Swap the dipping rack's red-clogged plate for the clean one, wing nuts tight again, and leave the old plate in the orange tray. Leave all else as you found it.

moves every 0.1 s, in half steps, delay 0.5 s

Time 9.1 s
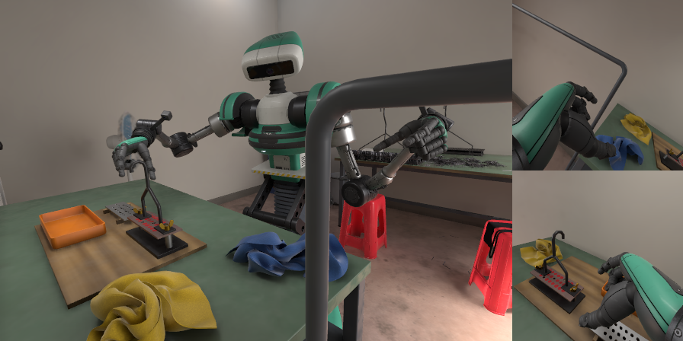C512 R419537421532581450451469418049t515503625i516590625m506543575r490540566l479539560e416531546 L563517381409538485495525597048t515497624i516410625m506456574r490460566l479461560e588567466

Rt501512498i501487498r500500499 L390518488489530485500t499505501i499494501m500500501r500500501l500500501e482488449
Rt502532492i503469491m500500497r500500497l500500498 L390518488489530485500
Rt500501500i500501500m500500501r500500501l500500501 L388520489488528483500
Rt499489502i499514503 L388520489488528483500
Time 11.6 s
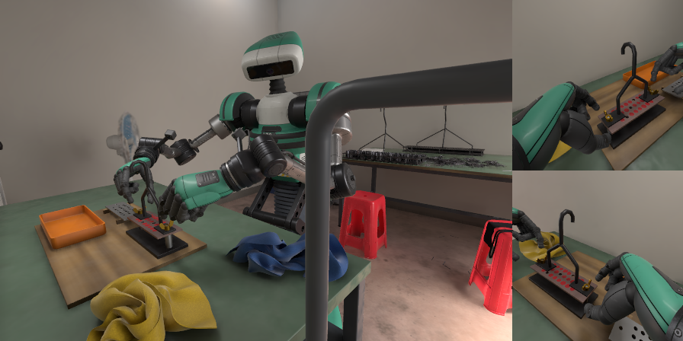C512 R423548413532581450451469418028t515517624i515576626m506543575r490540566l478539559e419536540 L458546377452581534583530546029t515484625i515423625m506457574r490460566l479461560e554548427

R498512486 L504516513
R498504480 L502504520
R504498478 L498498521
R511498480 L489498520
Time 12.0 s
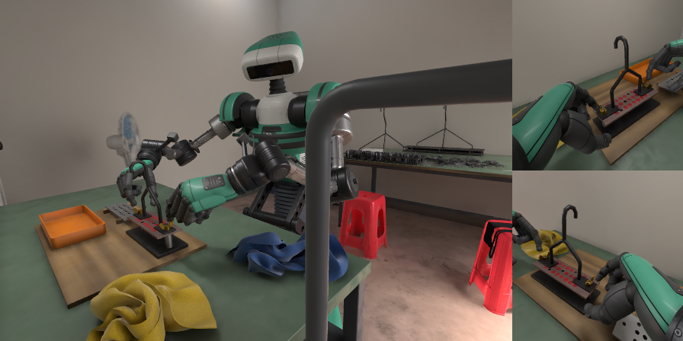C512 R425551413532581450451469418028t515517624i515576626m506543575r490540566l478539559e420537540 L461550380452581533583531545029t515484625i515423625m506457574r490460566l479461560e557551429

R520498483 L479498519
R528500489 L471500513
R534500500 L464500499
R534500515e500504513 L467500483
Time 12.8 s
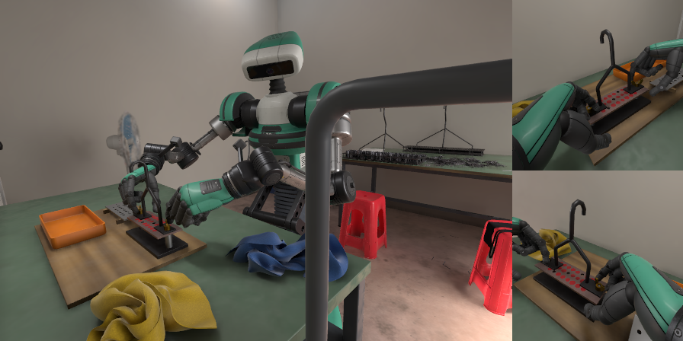C512 R429553407532581450450469419028t515517624i515577626m506543575r490540566l478539559e422540535 L457553386452581534584531545028t515484625i515424625m506457574r490460566l479461560e557554434

R465498515 L543500497
R461498497i499499499 L537498518
R468498479 L523498533
R482500468 L502500541
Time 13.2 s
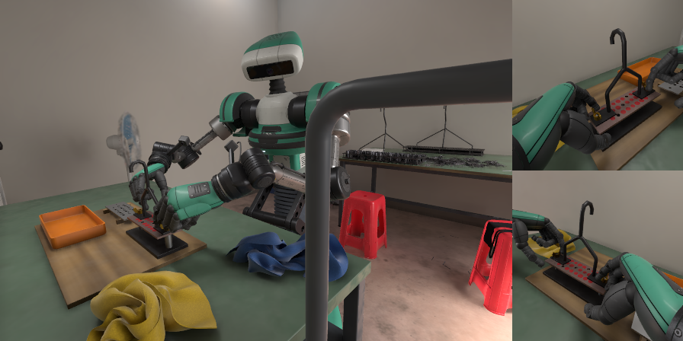C512 R432553413532581450450469419029t515517624i515578626m506543575r490540566l478539559e422540539 L454553380452581534584531545028t515484625i515423626m506457574r490460566l479461560e552550430

R499498463i499503501 L480500538
R515498468 L466500525i500502500
R529500478i500503501 L459498504
R533500492 L466498485
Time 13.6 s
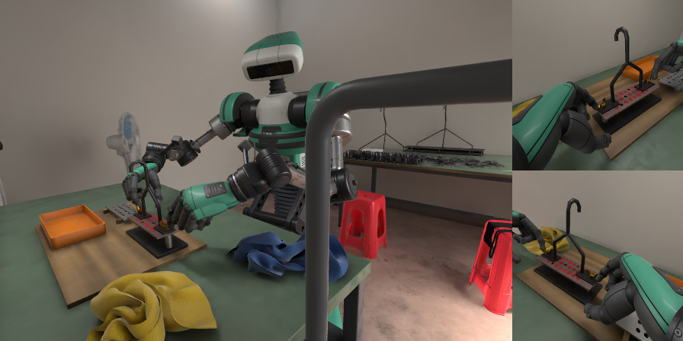C512 R425553415532581450450469419027t515517624i515575625m506543575r490540566l478539559e420538543 L461553380452581533583531546029t515484625i515421626m506457574r490460566l479461560e557552431

R531500505 L480498475
R523498512i501499500 L493500477
R511500509 Li500498500
L501500496
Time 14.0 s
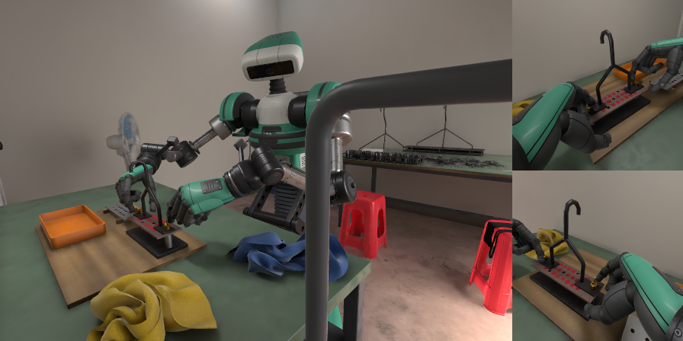C512 R426553408532581450450469419028t515517624i514577625m506543575r490540566l478539559e421538536 L457553386452581534584531545028t515484625i515424625m506457574r490460566l479461560e558554434

Ri500497500
Li500498500
Ri500497500 Li500498499
Ri500497500
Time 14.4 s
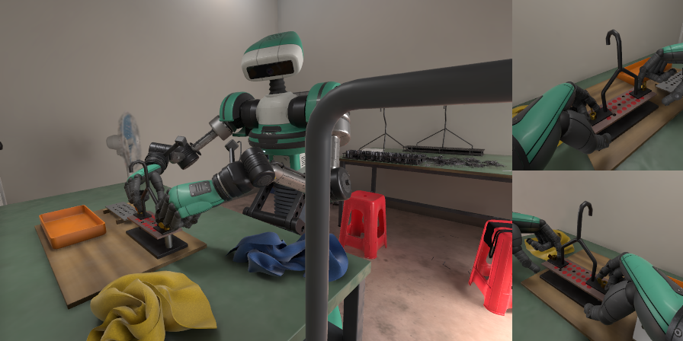C512 R431553409532581450450469419029t515517624i515579626m506543575r490540566l478539559e422540536 L453553382452581534584531545028t515484625i515425625m506457574r490460566l479461560e553551431

L502498499
R502498499 Li499500500
Ri500497499 L502498499
Ri501497499
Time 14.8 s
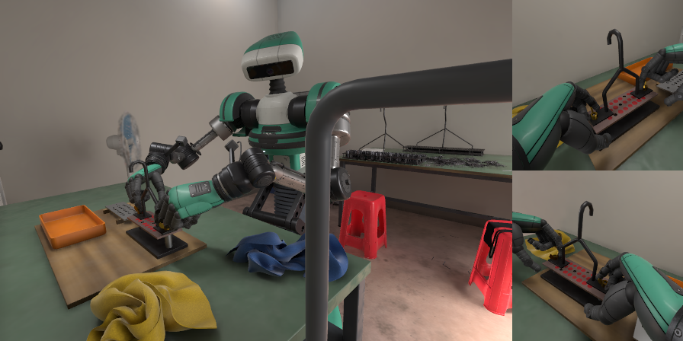C512 R431553409532581450450469419029t515517624i515578626m506543575r490540566l478539559e422540536 L453553382452581534584531545029t515484625i515423625m506457574r490460566l479461560e553551431

hold
Li500501501
R501498504 L501500497
R507498515i500499500 L506498486i500502501
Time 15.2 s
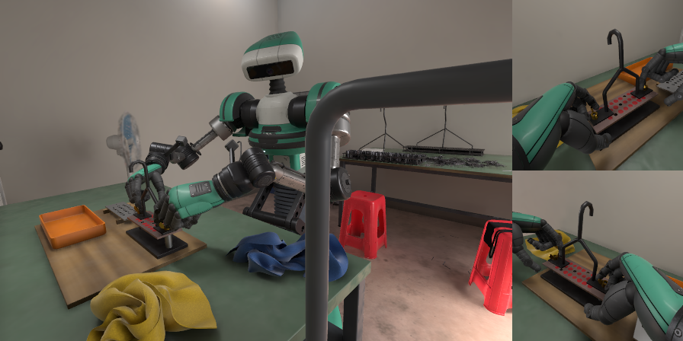C512 R431553409532581450450469419028t515517624i515577626m506543575r490540566l478539559e422540536 L453553382452581534584531545029t515484625i515422625m506457574r490460566l479461560e553551431

R508500527 L514496471
R499500532500498500500 L528496475
R482500531 L539498492
R469498520i499499500 L538498515i500502499
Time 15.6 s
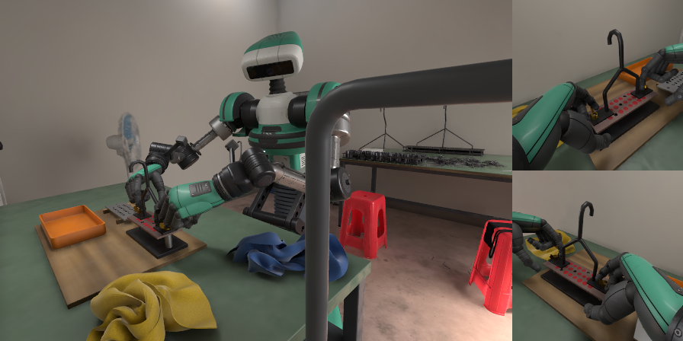C512 R432553409532581450450469419028t515517624i516576625m506543575r490540566l478539559e422540536 L453553382452581534584531545029t515484625i515422626m506457574r490460566l479461560e553551431

R462498506 L527500532
R467498487i499501501 L506500540
R475500472i499502501 L487500540
R493500463i499503500 L468500527
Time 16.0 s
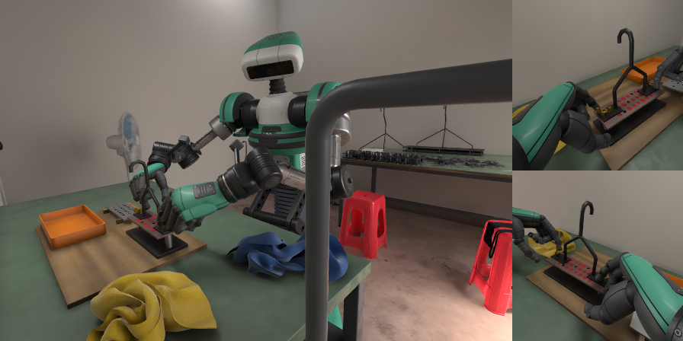C512 R432553414532581450451469419028t515517624i516576625m506543575r490540566l478539559e422540540 L457552377452581534584531545029t515484625i515422626m506457574r490460566l479461560e554549429

R507500462e503498463 L459500511
R523498472i500503500 L461498489i500499500
R533498485 L472498471
R539498503 L492498461i500497500
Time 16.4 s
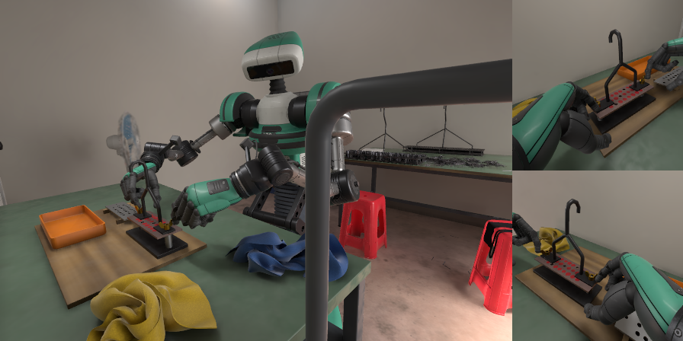C512 R425553414532581450451469418027t515517624i515574625m506543575r490540566l478539559e420538542 L461552384452581533583531546028t515484625i515424625m506457574r490460566l479461560e559553432

R535500518 L513500460
R520500531 L531500472500498500500
R506500538 L541498489
R488498535i500497500 L540498513
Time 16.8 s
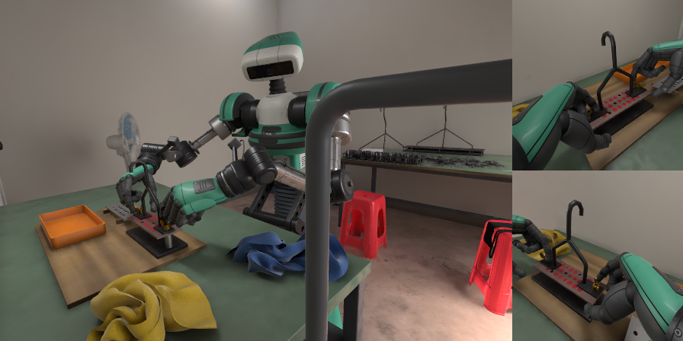C512 R427553407532581450451469418028t515517624i514577625m506543575r490540566l478539559e421538535 L454552384452581534584531545027t515484625i515426625m506457574r490460566l479461560e555553432

R475498527i500496500 L530498530i499501501
R463498509 L510498539
R460500494 L489500539
R470500478i500500499 L469500528i501503500
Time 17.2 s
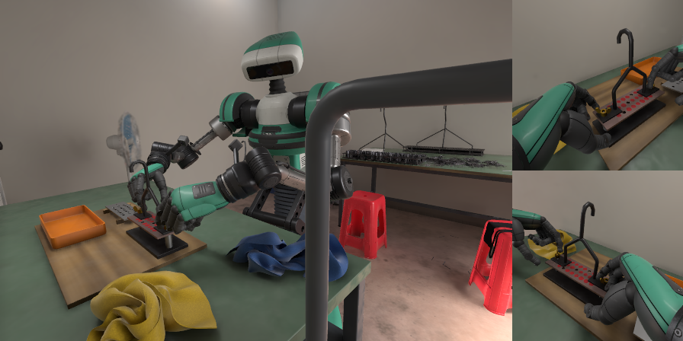C512 R432553411532581450451469419030t515517624i515580626m506543575r490540566l478539559e422540538 L457552378452581534583531546029t515484625i515422625m506457574r490460566l479461560e553550429

R484500467 L459500515
R501500464i500502500 L462498491
R516498466i500503500 L470500472
R531498478i500503500 L490500461
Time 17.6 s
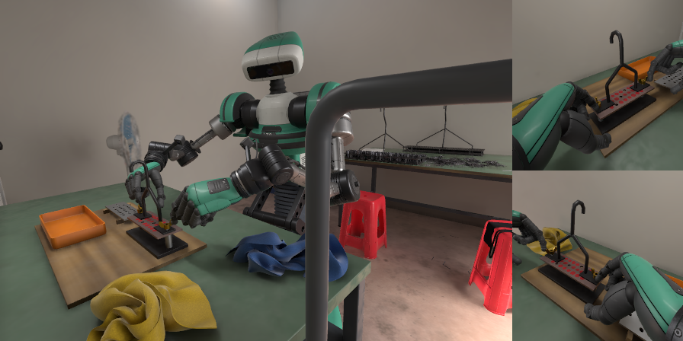C512 R427552415532581450451469418027t515517624i515575626m506543575r490540566l478539559e420538543 L462552383451581533583531546029t515484625i514421626m506457574r490460566l479461560e559553432

R537498493i500503500 L510500459i500499499
R537500511 L530500470i500499499
R529498527i500500501 L540498488i500499499
R511498536 L540496508
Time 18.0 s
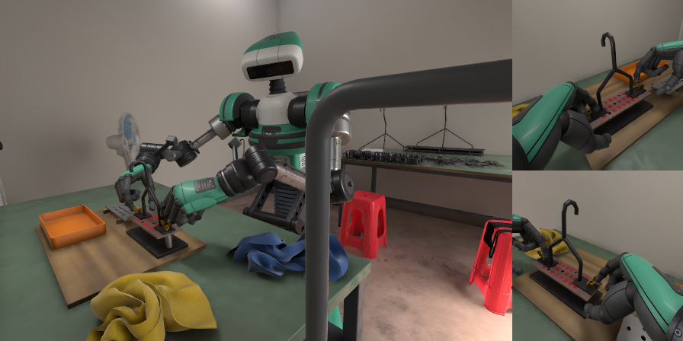C512 R425553409532581450451469418027t515517624i515575625m506543575r490540566l478539559e420538537 L454552385452581534583531546027t515484625i515425626m506457574r490460566l479461560e555553432

R497498539i500497500 L532498528
R480500531i500496500 L512500540i500502500
R466500519i500496500e486482523 L492500542
R461500502 L472498530
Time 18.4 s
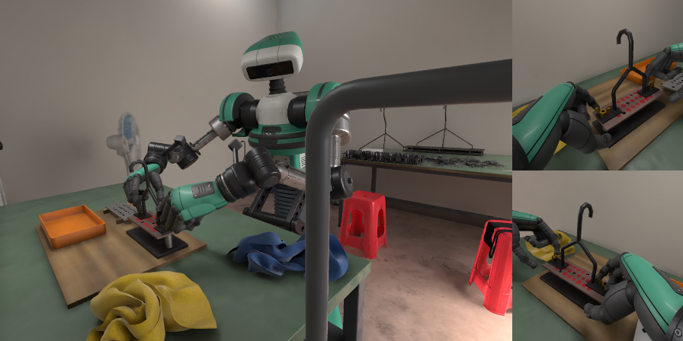C512 R432552410532581450451469419030t515517624i515580625m506543575r490540566l478539559e422540537 L458552378452581534583531546029t515484625i515422625m506457574r490460566l479461560e555550429

R464500484 L460500514
R478500469 L460500492
R493500463 L469500474
R512498465i499502500 L488498462
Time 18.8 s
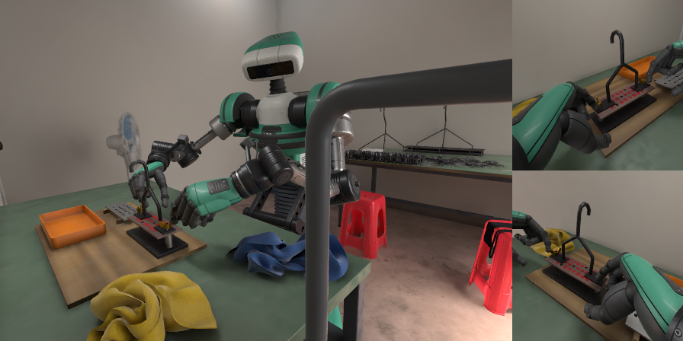C512 R430552415532581450451469419028t515517624i515577626m506543575r490540566l478539559e421540542 L462552383451581533583531546029t515484625i515422625m506457574r490460566l479461560e560553432

R525498473 L509498462
R531498490 L523498472
R528498504500502500500i500501500 L526498488
R508496504509506495500 L511494495506494492500
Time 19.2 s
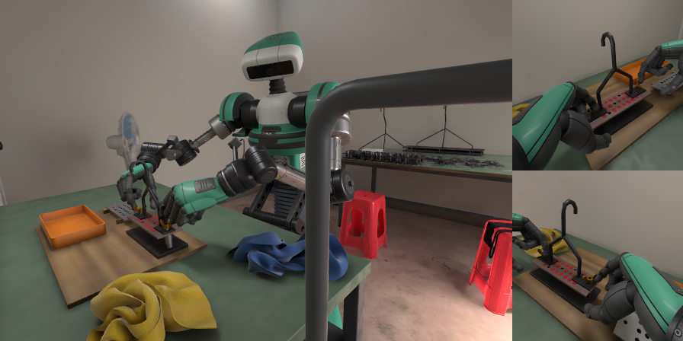C512 R424552412532581450451469418027t515517624i515574626m506543575r490540566l478539559e419537540 L454552385452581534583531546028t515484625i515423625m506457574r490460566l479461560e556553432

R482492497517510488500t500502500i500497500 L491492492511488482500t500497500i500501501
R466490492522514483500t501505499i501494499m500500499 L478492490516486476500t500495500i500504501
R466492492524514482500t501518497i502482496m500500497r500501498l501500498 L476492491515486474500t500493499i500506500
R473492494524514484500t500503500i500496500m500501500r500501500l501500500 L481492493515486474500t500495500i500506500
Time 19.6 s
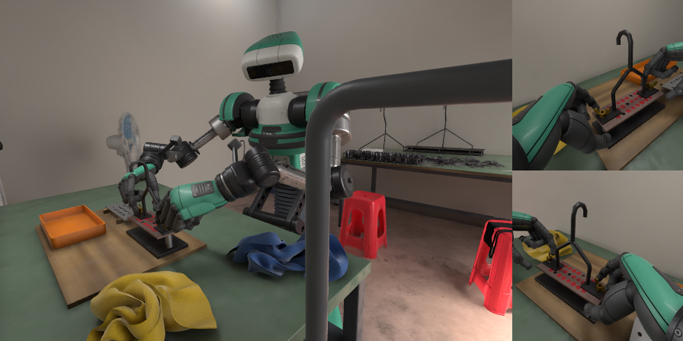C512 R429552407532581450451470418028t515517624i515576626m506543575r490540566l478539559e421538535 L456552378452581534583531546028t515484625i515423625m506457574r490460566l479461560e553549429

R482492495522514485500t499501501i499499501m500500501 L488492495514486477500t500495500i500506500
R491494499516510491500t500499502i499501502r500500501 L493496498510490484500i500505500
Lt500496500i500505500
R500500500t501509498i501491498 L500498500t501491498i501510498m500500499r500500499l500500499
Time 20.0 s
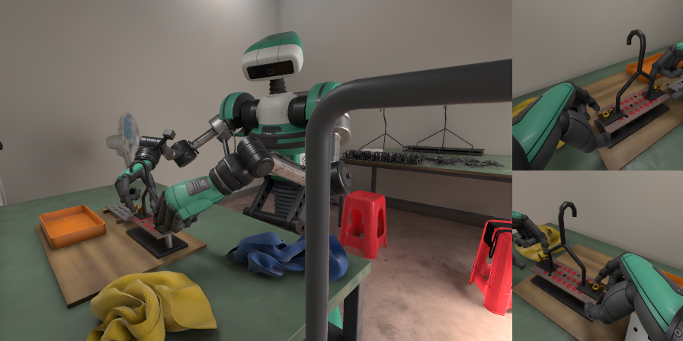C512 R425551407536583458442484420022t515520624i515572625m506543574r490540566l478539559e421537531 L454551377459583538583516554024t515480625i515426626m506457574r490460566l479461560e551546426

Rt500502500i500499500 Lt500498500i500502500m500499500r500500499
Lm500500501r500500501
Lm500500501r500500501
Rt500503500i500497500 L500500500500498500500t500497500i500502500l501500500
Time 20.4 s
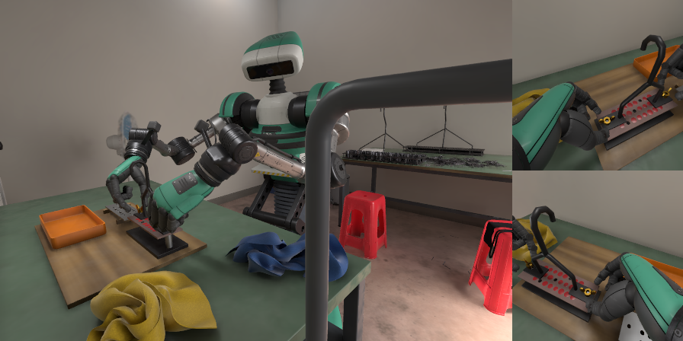C512 R422550407541585466435500424015t515526625i515567626m506543574r490541566l479539559e421533524 L452550376468585542579500561015t515475625i515432626m506457574r490460566l479461560e546539423

R503500501500504500500t500505499i500495499m500500499r500500499 L500498500500492500500t500496499i500505499m500500499r500500499
Rt500502500i500498500m500501500r500499500 L501498502500490500500t500498500i500502500
Rt499504500i500495500 Lt500496500i500505500
R501500502500502500500m500500501
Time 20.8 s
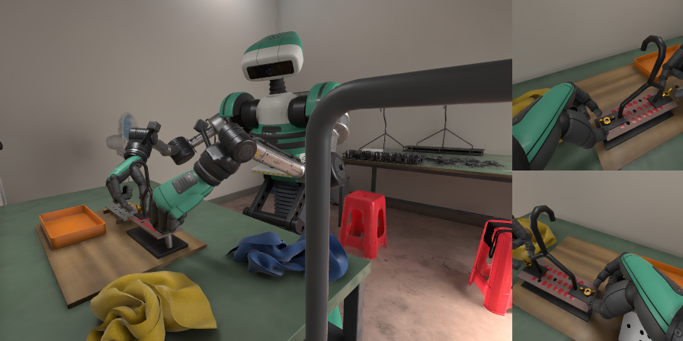C512 R422550406540585466435500424010t515529625i515565626m506543574r490540566l479539559e421533524 L452549376468585542579500561010t515471624i516436626m506456574r490460566l478461559e546539423

R500500500t500505500i501495500 Lt500496500i501505500m500500501
Rt500505500i500495500r500501500 Lt500496500i501505500
Rt500505500i500495500 Lt500496500i501505500
Rt500505500i500495500 Lt500496500i500505500
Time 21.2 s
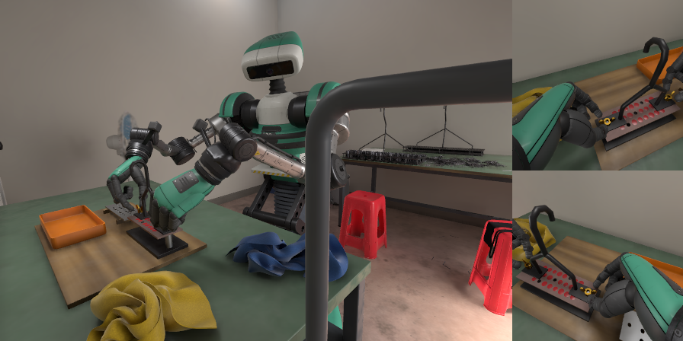C512 R422550407540585465434500425006t515532624i516561626m506544574r490540566l479539559e421533524 L452549376466585540576500565006t515468624i516439626m506457574r490460566l479461559e547540424

Rt500505500i500495500 Lt500495500i500504500
Rt501503498i501496498m500500499 Lt500499499i500502499
Rt501506497i501493497m500500497r500500497l500500498 Lt500495498i501506498m500500498r500500499l500500499
Lt500493497i501508497m500500497r500500497l500500497
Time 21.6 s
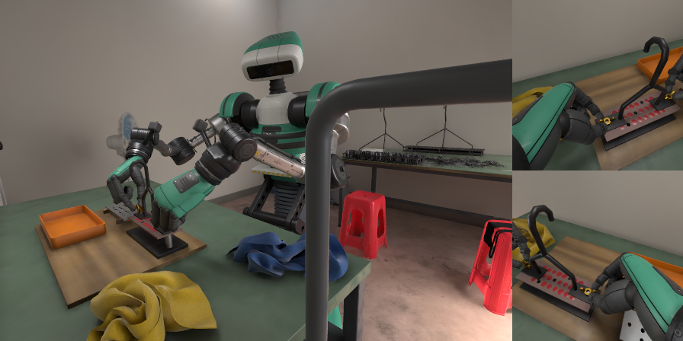C512 R422550406539585465433500425000t515537625i516556626m506543575r490540566l479539559e421533524 L452549376466585540576500565000t515464624i517445626m506457575r490460566l479461559e547540424

Rt501508498i501493498m500500497r500500497l500500497 Lm500500497
Rm500500497r500500497 Lm500500497r500500497l501500497
Rm500500497l500500498 Lm500500497r500500497
Rm500500497r500500497l500500498 Lm500500497l500499498
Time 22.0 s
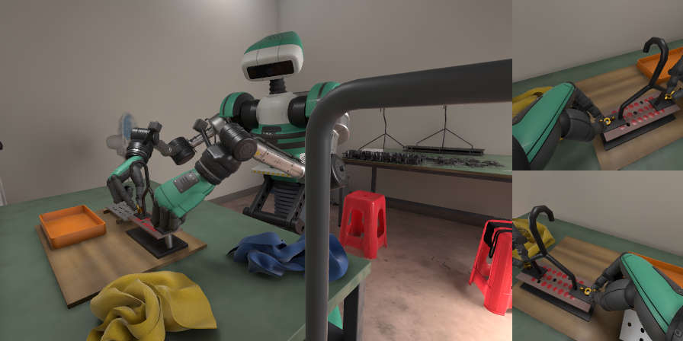C512 R422550407539585465434500425000t515539624i516553625m506544573r490540566l479540559e421533524 L452549376466585540576500565000t515462624i516447626m506456574r490460565l479461559e547540424

Lm500500497r500500497l500499498
Rm500500497r499501498l500501498
R500498500500496500500 L502498499500496500500m500500497r500499498l500499498
R499496498500486500500 L503496501500486500500
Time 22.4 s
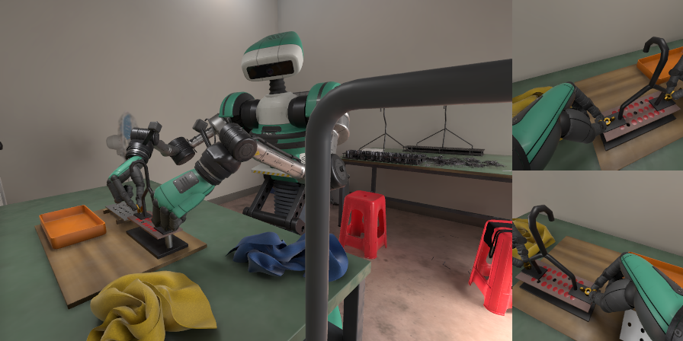C512 R422550407539585465433500425000t515540624i516553626m506544569r491540561l479540556e421533524 L452549376466585540576500565000t515461624i516448626m506456570r490460561l479461555e546540424

R499494496499478498500 L503496503500478500500
R499494496499476498500m500501499r500501499 L503496503500476500500m500499499r499499499
R499496496498480501500 L503496503500480500500
hold
R501490504500498500500 L505490503
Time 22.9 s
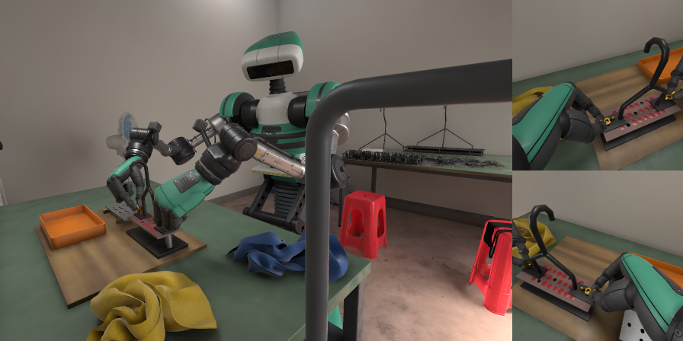C512 R422550406540585466435500424000t515540624i516553626m506544566r490541559l478541553e421533524 L452549376465585540575500567000t515461624i516448626m506456566r490460559l479459553e547541424

R506474513 L511474507500504500500
R518468530e485492526 L529468518500514500500
R539482559500502500500e482502556 L555482535500526500500
R557502583 L578502547500536500500
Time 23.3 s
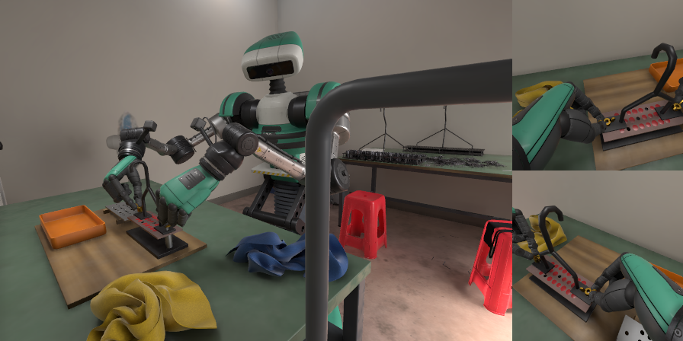C512 R422550406545585472447500415000t515540624i516553626m506545565r490542558l478541553e421531522 L453549376459585534564500577000t515461624i516448626m506455565r490459558l478459552e549544426

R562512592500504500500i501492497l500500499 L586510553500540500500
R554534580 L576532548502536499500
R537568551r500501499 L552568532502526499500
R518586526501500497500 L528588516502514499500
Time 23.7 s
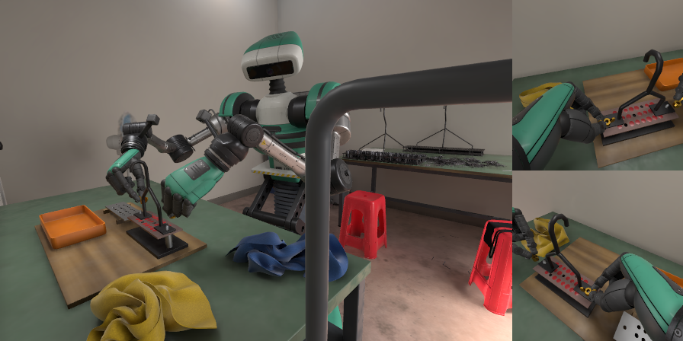C512 R425545410545585472447500415000t515540624i516553626m506545565r490542558l478541553e420530525 L457544379461585536568500573000t515461624i516448626m506455565r490459558l478459552e550544425

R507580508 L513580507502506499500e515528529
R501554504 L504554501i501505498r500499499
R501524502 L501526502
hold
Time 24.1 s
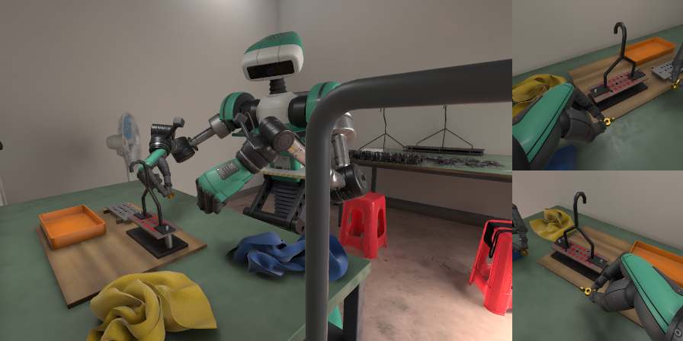C512 R437552428544585470445499417000t515540624i516553626m506545565r490542558l478541552e418535544 L474551389472585544585500553000t515461624i516448625m506455565r490459558l478459552e565551428

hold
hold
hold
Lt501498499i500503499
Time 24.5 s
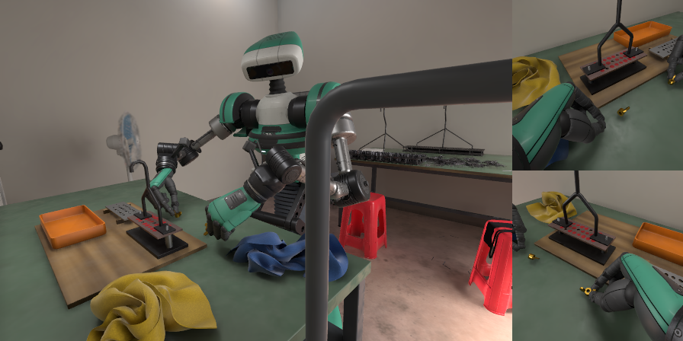C512 R438564429544585471445500417000t515540624i516553626m506545565r490543557l478541552e420539547 L475564390473585546586500551000t514460623i517449625m506455565r490458557l478459552e567555433

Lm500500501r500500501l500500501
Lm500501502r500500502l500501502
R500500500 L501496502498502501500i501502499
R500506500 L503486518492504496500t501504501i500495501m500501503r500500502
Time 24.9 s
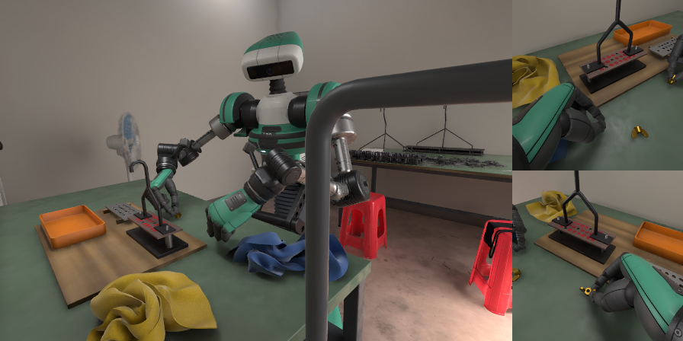C512 R438564429544585471445500417000t515540624i516553626m506545565r490543557l478541552e420539547 L475564390473585546586500551000t514460623i517449625m506455565r490458557l478459552e567555433

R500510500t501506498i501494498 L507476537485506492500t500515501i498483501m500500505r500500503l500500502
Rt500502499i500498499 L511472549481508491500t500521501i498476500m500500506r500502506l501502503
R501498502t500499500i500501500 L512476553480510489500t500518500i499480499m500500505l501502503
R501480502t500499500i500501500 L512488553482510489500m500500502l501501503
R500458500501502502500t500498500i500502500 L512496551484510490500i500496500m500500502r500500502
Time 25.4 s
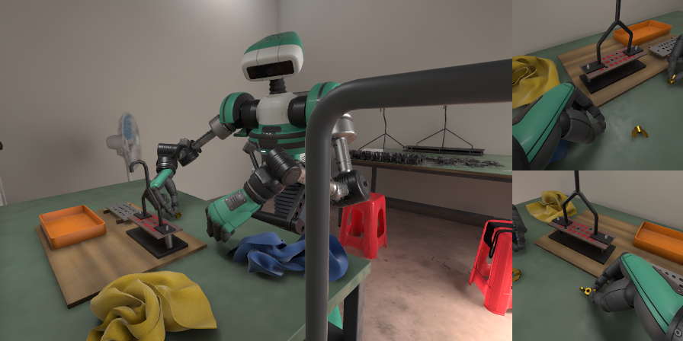C512 R438564429544585471445500417000t515540624i516553626m506545565r490543557l478541552e420539547 L475563391473585545586500550000t515461623i517449625m506456567r490458559l478460554e567555433

R502434499502504508500t500498500i500502500 L511502549485508492500m500500501
R502418499505508511500t500495500i499506500m500500501r500499501l500500501e483470474 L510502545485508492500l500500501
R502416499505510511500t501490500i499511500m500500502r500498504 L507500529
R502430499505508509500t501485500i499515500m500498505r500500504l501499505 L504500511497502497500
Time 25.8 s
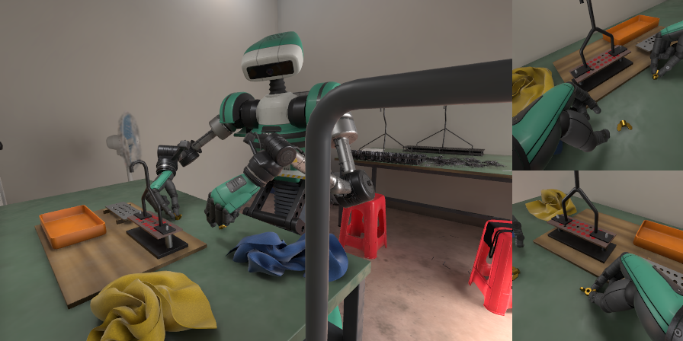C512 R438565429544585471445500417000t515538625i516554626m506545565r490543557l478541552e420539547 L478558400482592534589501545025t515481624i515426625m506457573r490460565l479462557e571555433

R500460500504504505500t500483500i499517500m500498505r500500504 L500500500
R500484500t500486500i500514500m500500503r500501503l500500503
Rm500500502r500500502l500500502
Ri500504500m500501504r500500502l500500502
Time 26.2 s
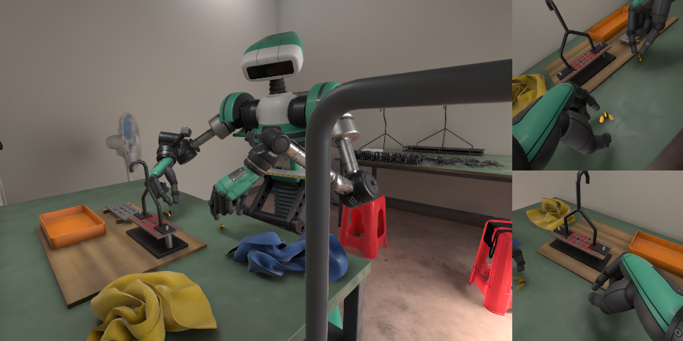C512 R438551429539587471442499419002t514535625i516558626m506545566r490542558l478541553e417534543 L480559410489596524592500540028t515483624i515423625m506457574r490460566l479461559e575556435

hold
Rr500499501 L500500500
Rr500499501 L501510502
Rl501499501 L499518504
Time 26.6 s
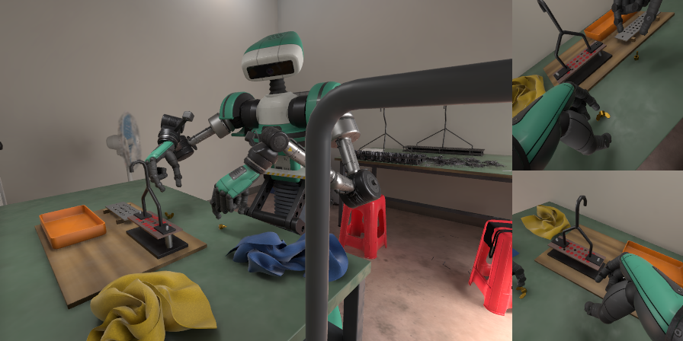C512 R438544429535589472439499421029t515516625i515577626m506543571r490542563l478540557e417532541 L480559410490597524592500540028t515483624i515423625m506457574r490460566l478462559e575556435

Rr500499501 L499518503
L500512500
L500510500
L500510500
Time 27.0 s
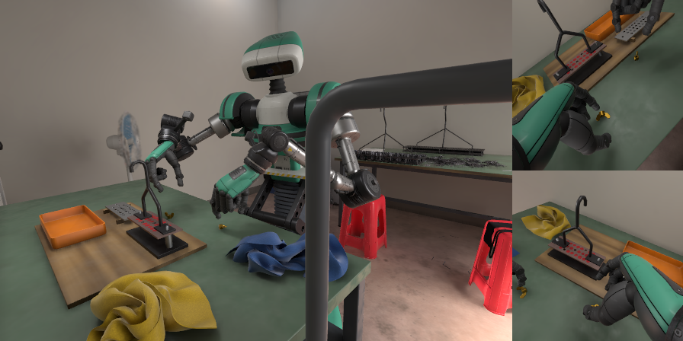C512 R438544429535589472439499421033t515514625i515579626m506544574r490542565l478540559e417532541 L480559410490597524592500540028t515483624i515423625m506457574r490460566l478462559e575556435

L498506501
L496502499
L493502498
L493502498i499500500
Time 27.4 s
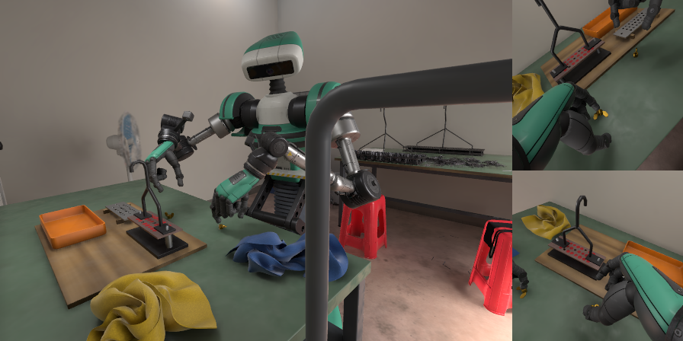C512 R438544429535589472439499420033t515514625i515579626m506544574r490540566l479539560e417532541 L480562410490597524592500540028t515483624i515423625m506457574r490460566l478462559e576557436

L493502498
L493502498
L493504498
L493504498
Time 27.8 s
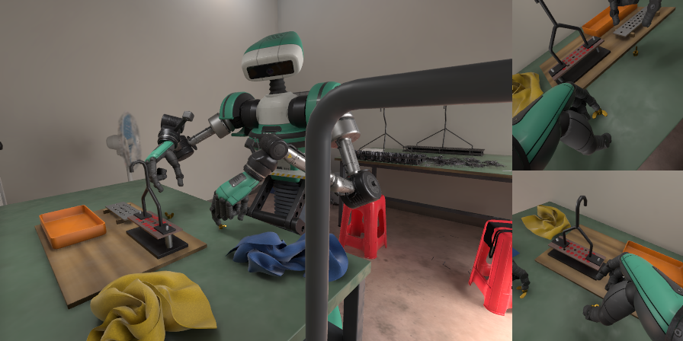C512 R438544429535589472439499420033t515514625i515579626m506544574r490540566l479539560e417532541 L479563410490597524592500540028t515483624i515424625m506457574r490460566l478462559e575557436

L495504497
L495504497
L493502498
L493500498
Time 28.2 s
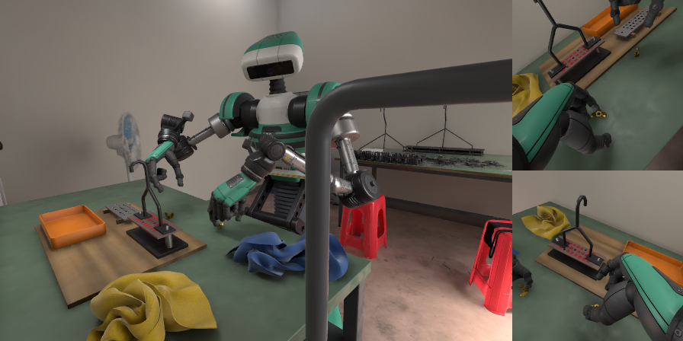C512 R438544429535589472439499420033t515514625i515579626m506544574r490540566l479539560e417532541 L478564410490597524592500540028t515483624i515423625m506457574r490460566l478462559e574557436

L493500498
L493500498
L494494500
L496486499
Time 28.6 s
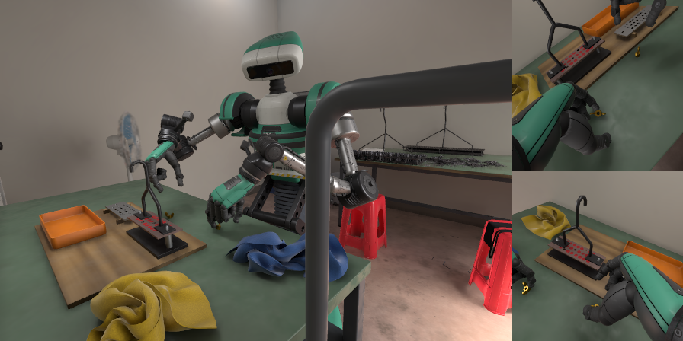C512 R438544429535589472439499420033t515514625i515579626m506544574r490540566l479539560e417532541 L477565409490597524592500540028t515483624i515423625m506457574r490460566l478462559e573557436

L497474499
L499468498
L500476500
hold
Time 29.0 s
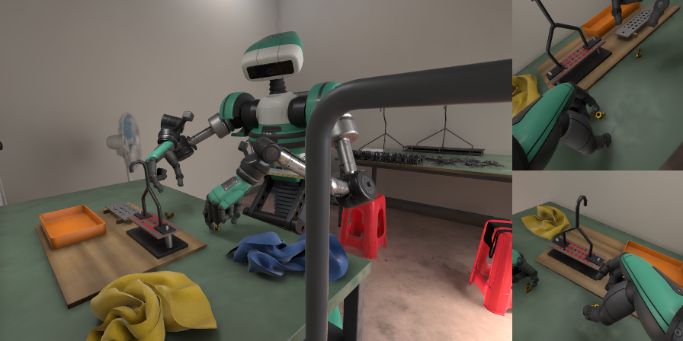C512 R438544429535589472439499420033t515514625i515579626m506544574r490540566l479539560e417532541 L475565409490597524592500540028t515483624i515423625m506457574r490460566l478462559e572557436

hold
hold
L501478497501498502500
L501456491504496505500t500502500i500497500
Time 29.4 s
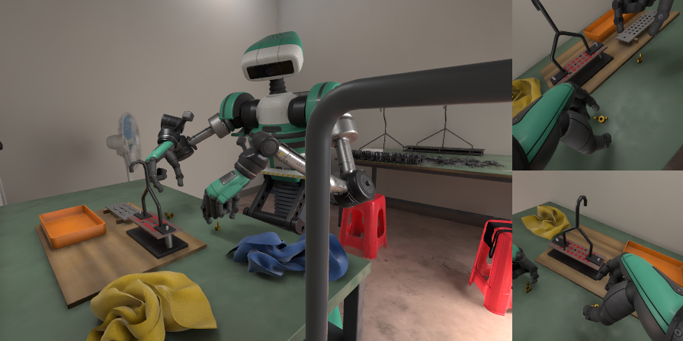C512 R438544429535589472439499420033t515514625i515579626m506544574r490540566l479539560e417532541 L475560408490597524592500540028t515483624i515423625m506457574r490460566l478462559e570555434

L502452480507488510500
L503464470512480513500
L505474463515478516500
L505478463516478518500
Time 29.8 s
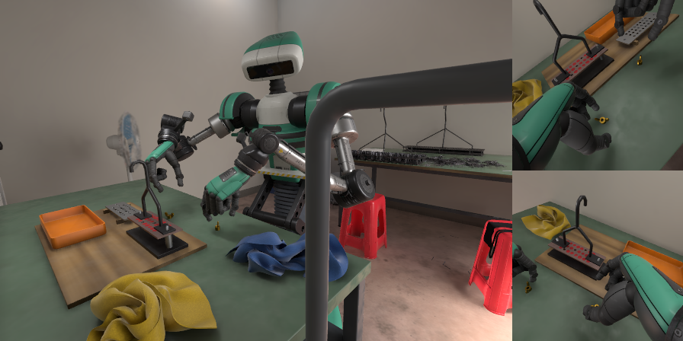C512 R438544429535589472439499420033t515514625i515579626m506544574r490540566l479539560e417532541 L475558408489596524591500541028t515483624i515423625m506457574r490460566l478462559e570555433

L505480463516476518500
L505480463515476516500
L505480463515476516500
L504480465514478517500
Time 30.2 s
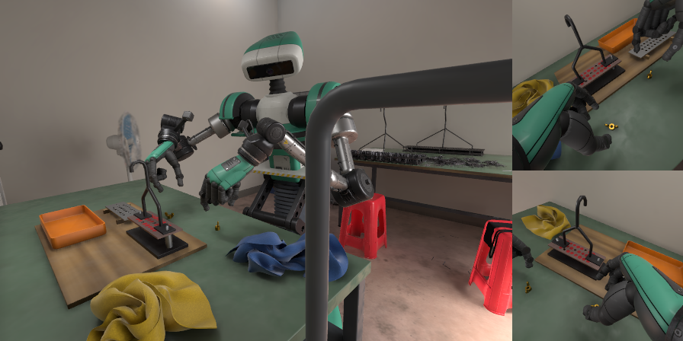C512 R438544429535589472439499420033t515514625i515579626m506544574r490540566l479539560e417532541 L475550404480594528587504549031t515485624i515421625m506457574r490460566l478462559e569554432

L502488479509486510500
hold
hold
hold
